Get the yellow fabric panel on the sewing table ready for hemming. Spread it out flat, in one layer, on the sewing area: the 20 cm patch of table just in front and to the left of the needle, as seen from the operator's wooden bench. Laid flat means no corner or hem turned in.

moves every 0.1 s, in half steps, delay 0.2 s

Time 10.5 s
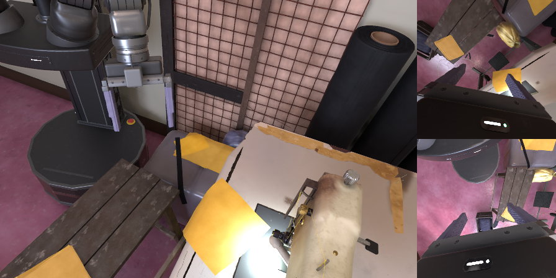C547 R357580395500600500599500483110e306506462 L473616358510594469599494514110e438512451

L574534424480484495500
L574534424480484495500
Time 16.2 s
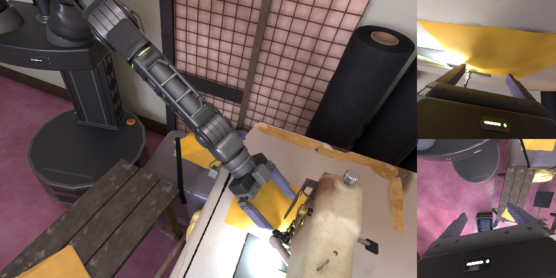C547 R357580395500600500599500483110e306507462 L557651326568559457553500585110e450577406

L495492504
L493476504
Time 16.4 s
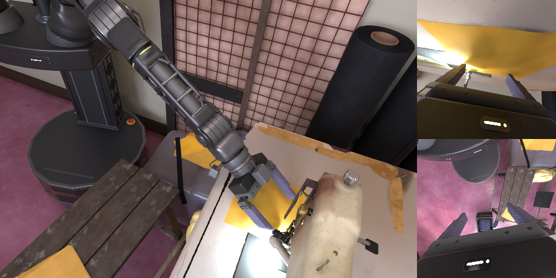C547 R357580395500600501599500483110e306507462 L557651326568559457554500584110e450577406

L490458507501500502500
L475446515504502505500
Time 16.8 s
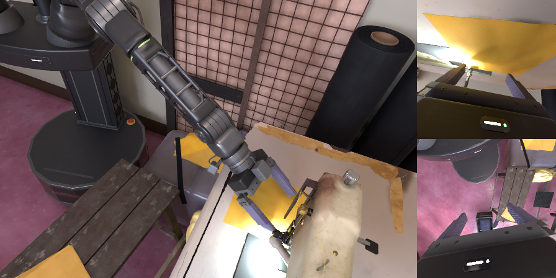C547 R357580395500600501599500483110e306506462 L556647327567560457554500584110e449571405

L432440532510508514500
L429438535511508516500
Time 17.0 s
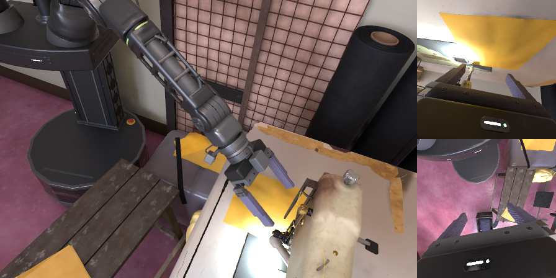C547 R357580395500600500599500483110e306506462 L551640329565563457555500583110e447561407

L427438536511506516500
L433444534511506516500
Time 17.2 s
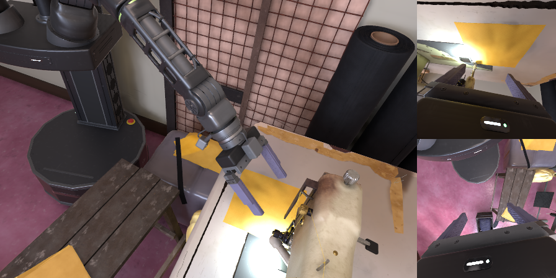C547 R357580395500600501599500483110e306506462 L544634332560568458558499582110e445549410

L441450532510506514500
L457462525507504508500
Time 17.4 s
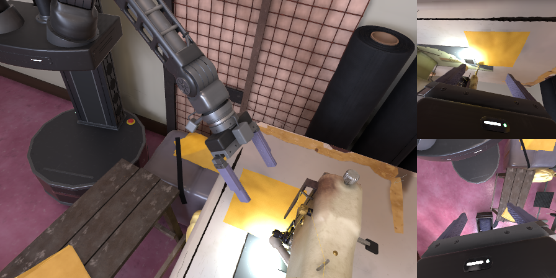C547 R357580395500600501599500483110e306506462 L536627336555572459560500580110e442539414

L471476517506502505500
L486488508503500503500
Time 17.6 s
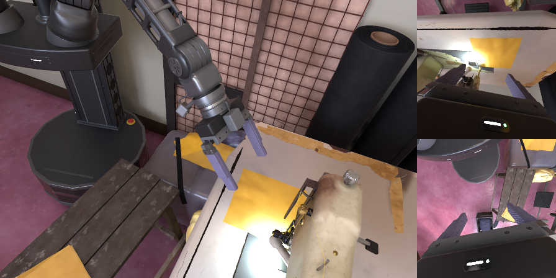C547 R357580395500600501599500483110e306506462 L530622339551576460562500579110e439532418

hold
hold
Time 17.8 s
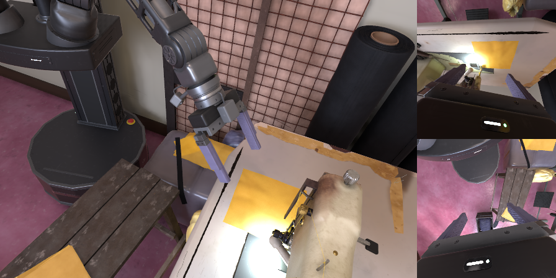C547 R357580395500600501599500483110e306506462 L527620341549578461563500578110e438529420

hold
hold
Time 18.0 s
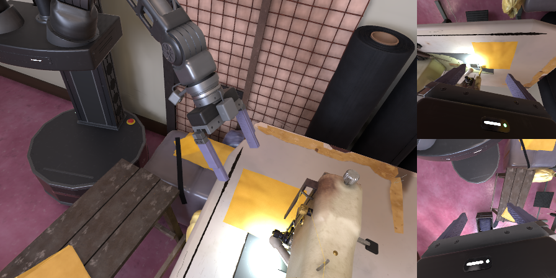C547 R357580395500600501599500483110e306506462 L526619341548579461562500578110e438529420

hold
hold
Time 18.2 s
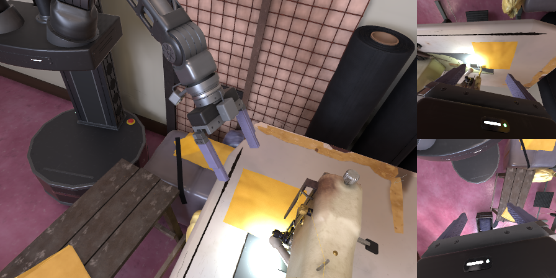C547 R357580395500600500599500483110e306506462 L526619341548579461562500578110e438529420

hold
hold
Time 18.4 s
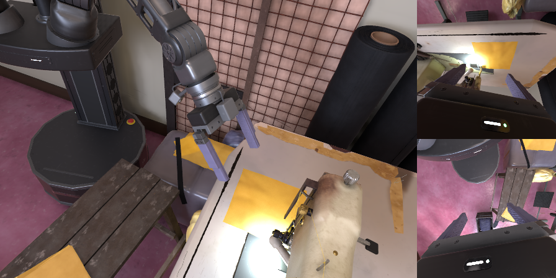C547 R357580395500600500599500483110e306506462 L526619341548579461562500578110e438529420

hold
hold
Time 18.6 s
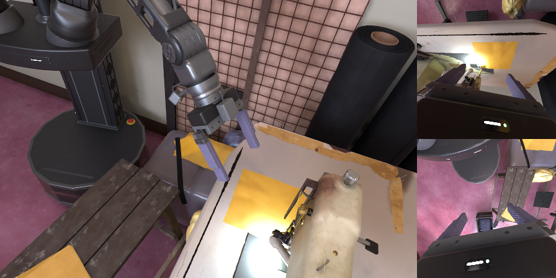C547 R357580395500600500599500483110e306506462 L526619341548579461562500578110e438529420

hold
hold
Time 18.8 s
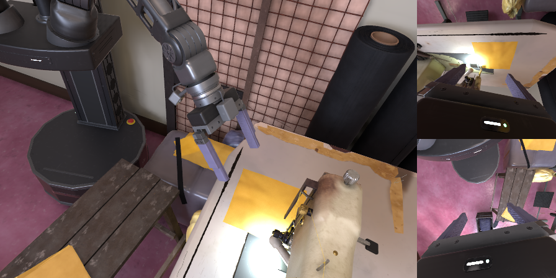C547 R357580395500600500599500483110e306506462 L526619341548579461562500578110e438529420

done
